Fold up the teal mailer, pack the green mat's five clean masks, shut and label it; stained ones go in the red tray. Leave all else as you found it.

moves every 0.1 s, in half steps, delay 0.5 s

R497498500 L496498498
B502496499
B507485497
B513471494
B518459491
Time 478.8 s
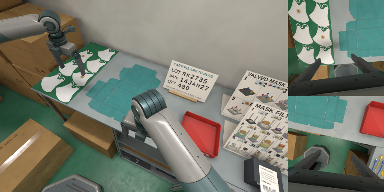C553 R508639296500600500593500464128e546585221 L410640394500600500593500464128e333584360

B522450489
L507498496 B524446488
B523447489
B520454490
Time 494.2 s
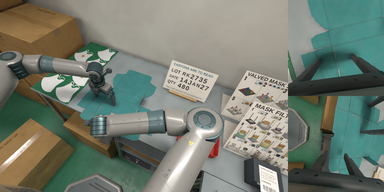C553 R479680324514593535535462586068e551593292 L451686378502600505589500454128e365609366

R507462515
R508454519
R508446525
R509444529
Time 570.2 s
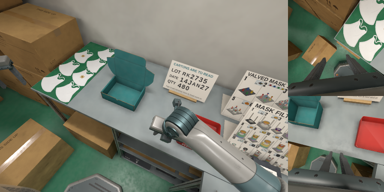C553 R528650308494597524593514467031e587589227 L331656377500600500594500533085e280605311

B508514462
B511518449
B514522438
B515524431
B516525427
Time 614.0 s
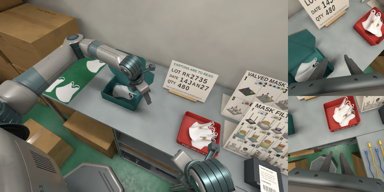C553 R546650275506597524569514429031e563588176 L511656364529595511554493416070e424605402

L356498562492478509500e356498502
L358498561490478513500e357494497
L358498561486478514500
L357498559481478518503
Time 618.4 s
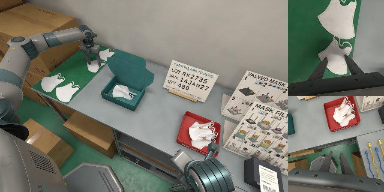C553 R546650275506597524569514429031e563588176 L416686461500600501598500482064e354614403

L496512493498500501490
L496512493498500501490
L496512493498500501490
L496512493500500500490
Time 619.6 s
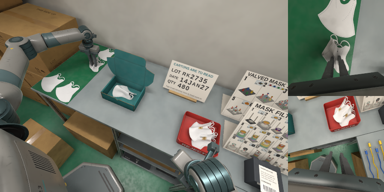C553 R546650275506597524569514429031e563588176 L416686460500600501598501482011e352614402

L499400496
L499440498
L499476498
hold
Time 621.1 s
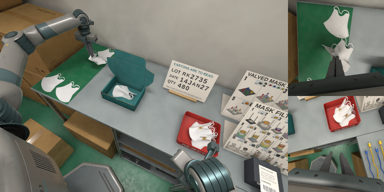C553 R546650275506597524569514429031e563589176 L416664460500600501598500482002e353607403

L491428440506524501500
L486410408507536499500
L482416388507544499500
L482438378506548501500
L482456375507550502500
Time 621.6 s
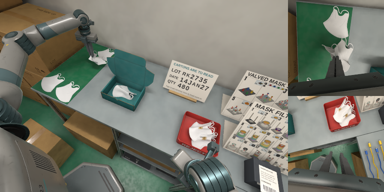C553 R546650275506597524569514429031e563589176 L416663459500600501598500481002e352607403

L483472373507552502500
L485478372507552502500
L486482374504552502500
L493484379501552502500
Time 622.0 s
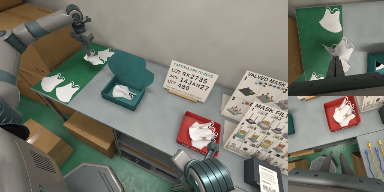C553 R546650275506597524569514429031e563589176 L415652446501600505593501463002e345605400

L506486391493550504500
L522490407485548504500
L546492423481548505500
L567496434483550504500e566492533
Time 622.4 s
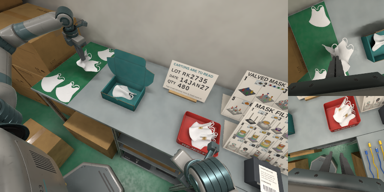C553 R546650275506597524569514429031e563589176 L412647425502599510578505437002e333604394

L589498444491550502500e586490541
L605498452497552500500e598490543
L613500458503552497500e607492541
L619500461507552496500
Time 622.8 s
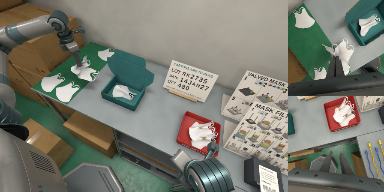C553 R546650275506597524569514429031e563589176 L415645410502600505558503419002e334604394

L616502464513550494500
L611500465518548490500
L608500465519546489500
L608500465518546488500
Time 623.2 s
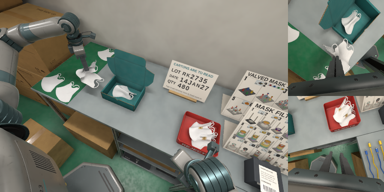C553 R546650275506597524569514429031e563589176 L428645403502600501537500407002e343603399

L610500463517548489500
L614502465515550490500
L617510465514550491500e600502508
L615522467512550495500e600506505
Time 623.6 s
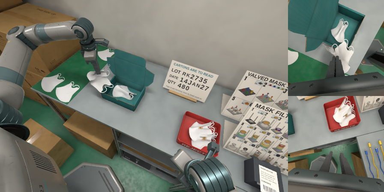C553 R546650275506597524569514429031e563589176 L448645397506600508508507401002e363602406

L603554474510544497500e588524503
L587586485510534497500e565540500
L560618500511522494500
L533632509511512494500
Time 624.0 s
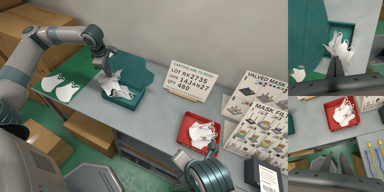C553 R546650275506597524569514429031e563589176 L463646393513598513486515402002e374602408

L515630511
L503614510
L499584506
L498552501502500499528
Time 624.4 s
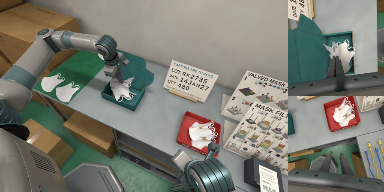C553 R546650275506597524569514429031e563588176 L480655389517597515465521409002e389604408

L499522498
L499502498502500499540
L499494498500500500516
hold
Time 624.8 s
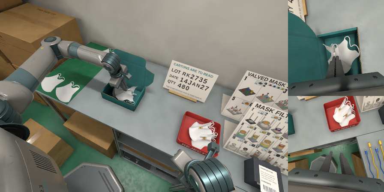C553 R546650275506597524569514429031e563589176 L483676391520596518462525411002e390616408

L497496500500500500500
hold
hold
hold
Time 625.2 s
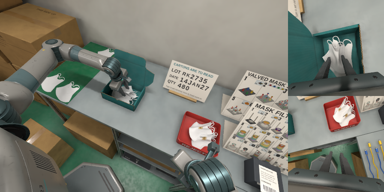C553 R546650275506597524569514429031e563589176 L483679391520596519462525411046e390618408

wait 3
L497500500
hold
hold
L496450495
L495404491498500501500
L494366487496500501500e513434503
Re503506503 L484366484493498504514e507432502
L449400498494488499500
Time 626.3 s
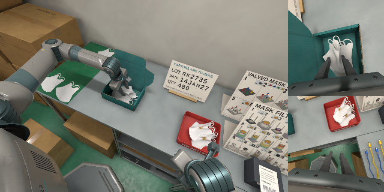C553 R546650275506597524569514429031e563589176 L483679391520596519462525411046e389617408

L408444514495474497516
L374478529492464496500
L358494535487458497504
L359498536481458503500
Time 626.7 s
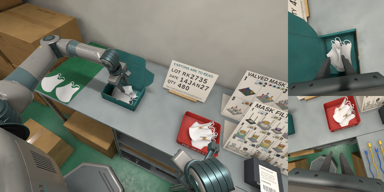C553 R546650275506597524569514429031e563589176 L482665390520596518462524411046e390612408

L365500534475458508504
L369500533472460510500
L372500533469460510503
L369500533473460505500
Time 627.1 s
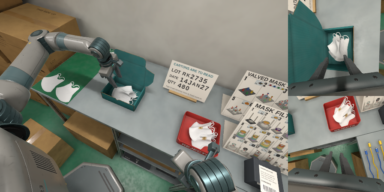C553 R546650275506597524569514429031e563589176 L469656392519597517474521406068e380606408

L367500537477458501504
L372500543487456497500
L383500553498454494503
L403500565509454492500
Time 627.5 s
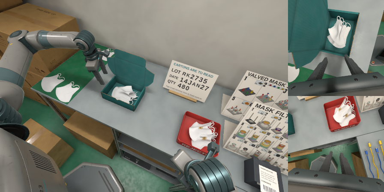C553 R546650275506597524569514429031e563589176 L448656398514599508496508400075e359607405

L425502575516456492500
L450502583524458491500
L470502592528460490503
L492502600532462489500
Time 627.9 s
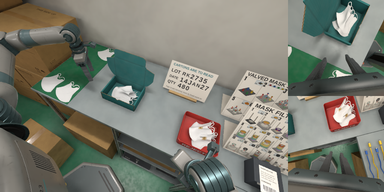C553 R546650275506597524569514429031e563589176 L428656404513599499519497402082e338606397

L507502609532462489500
L521504620524462491500
L530506631514460491500
L537506638505458491500
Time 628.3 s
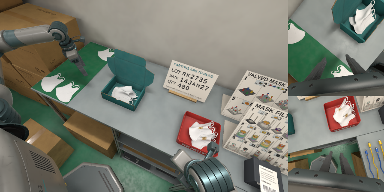C553 R546650275506597524569514429031e563589176 L416657418517598513544504410085e323605388

Re500500500 L539506641502458490500e581510547
L539506641501456492500
L539504644501456492500
L539502644501456489500
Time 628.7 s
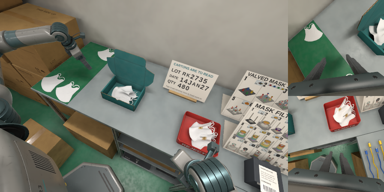C553 R546650275506597524569514429031e563589176 L417658433518594528560513421085e324605388

L541502643501458489500
L539504641501458489500
L539504641501458492500
L540504639501458492500
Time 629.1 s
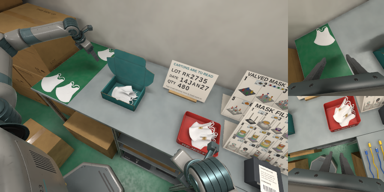C553 R546650275506597524569514429031e563589176 L423659458514593533579509439085e339607397

L537504633501460492500
L528502596502468493500
L518500556
hold
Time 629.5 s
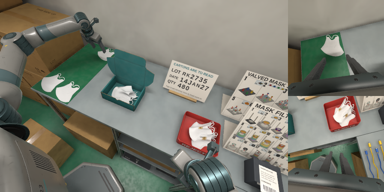C553 R546650275506597524569514429031e563589176 L429660478512593535590505456085e351608402

L502494506
hold
L500496497500500500500
L500498497
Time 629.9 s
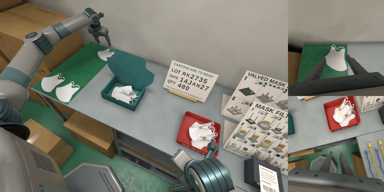C553 R546650275506597524569514429031e563589176 L434662498509593536597500475085e372609407

hold
hold
hold
hold
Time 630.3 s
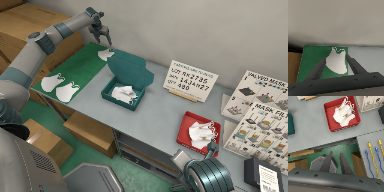C553 R546650275506597524569514429031e563589176 L434661500509592537597500477085e376609408

L500496497
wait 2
L496528495497500500500e504504499
L491562495
L486592496494500502500
L486602499494498502500
L490594498
L495582497497500500500
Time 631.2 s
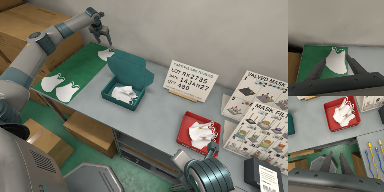C553 R546650275506597524569514429031e563589176 L434662500509593537597500477085e376609408

L496560495
L499542496
L499524496
L501512494500500500487
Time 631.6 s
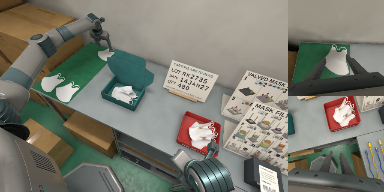C553 R546650275506597524569514429031e563589176 L433673500508593535597500477085e377613408

L499506493
L499506493500500500490
L498506494500500500490
L496506493500500500490
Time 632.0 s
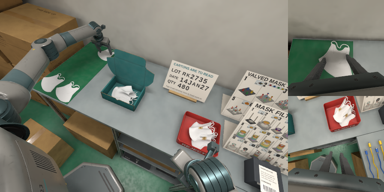C553 R546650275506597524569514429031e563589176 L432685499508594533597500477085e377618407

L496508493498500501490
L496508493498500501490
L496508493498500501490
L496508493498500501490
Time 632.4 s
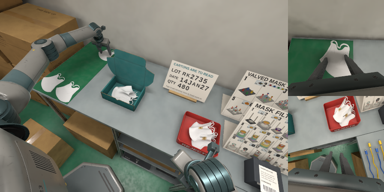C553 R546650275506597524569514429031e563589176 L432685499508594534597500477063e376618407

L496508493500500500490
L496508493498500501490
L496508493498500501490
L496508493498500501490
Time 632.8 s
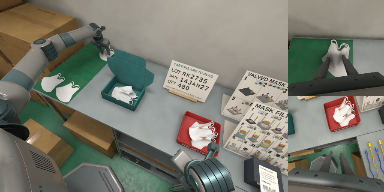C553 R546650275506597524569514429031e563589176 L432685498508594534597500477044e376618407

L498508494498500501490
L496506495498500501490
L497494497498500501492
L497476497500500500493
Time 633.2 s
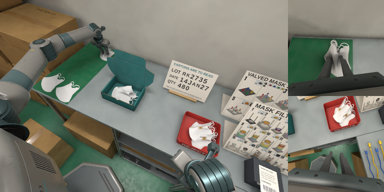C553 R546650275506597524569514429031e563589176 L432685498508594534597500477032e375618407

L499442498500500500494
L499406498500500500494
L499378496500500500495e505448503
L499370496500500500495
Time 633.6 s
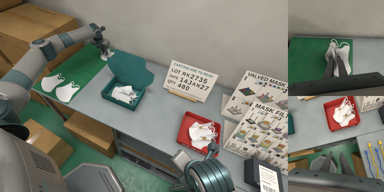C553 R546650275506597524569514429031e563589176 L432685497508594534597500477014e374618407

L499400496
hold
L499476498
hold
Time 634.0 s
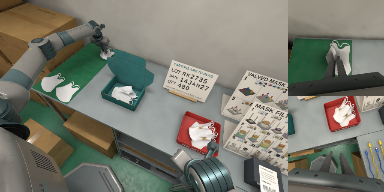C553 R546650275506597524569514429031e563589176 L432677497508594534597500477009e374614407

L499494498
hold
hold
hold
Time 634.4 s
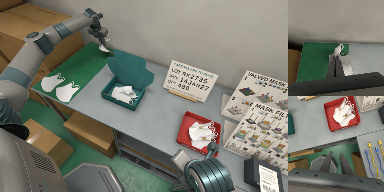C553 R546650275506597524569514429031e563589176 L432663497508594534597500477002e374609408

L491470461501510502500
L480442423504522502500
L469424388504534502500
L462424370507540502500
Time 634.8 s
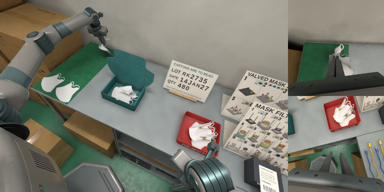C553 R546650275506597524569514429031e563589176 L432662497508594534597500477002e374608408

L461438359505544503500
L461454353505546503500
L462470347505546503500
L459482344505548503500
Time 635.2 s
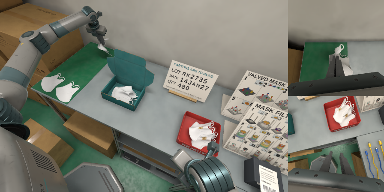C553 R546650275506597524569514429031e563589176 L430656489510593535595501469002e364607406

L458486343505548503500
L458488343504548505500
L459488341504548505500
L462490344501548504500
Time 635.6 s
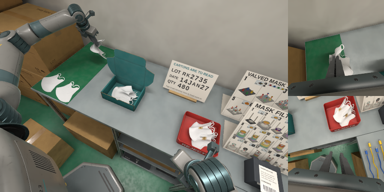C553 R546650275506597524569514429031e563589176 L425648470516592535587504450002e348606401

L464490353488546502500
L469492365476542502500e451498463
L479492377467540501500e472502479
L494492386464540501500e491506495
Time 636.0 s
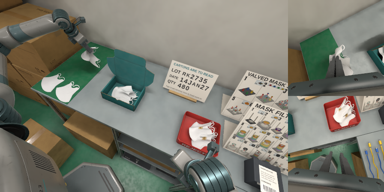C553 R546650275506597524569514429031e563589176 L419646447522591534572509431002e330605392

L520492393467544498500
L548494401473546499500
L583496415483548501500
L610500429493550501500
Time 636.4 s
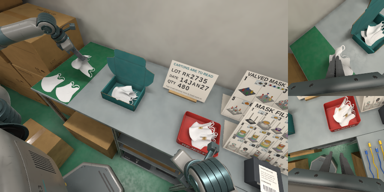C553 R546650275506597524569514429031e563589176 L414645425528593524553505416002e318604383

L629500442504550499500
L634502451516546497500
L629500458523544494500
L623500460529540491500
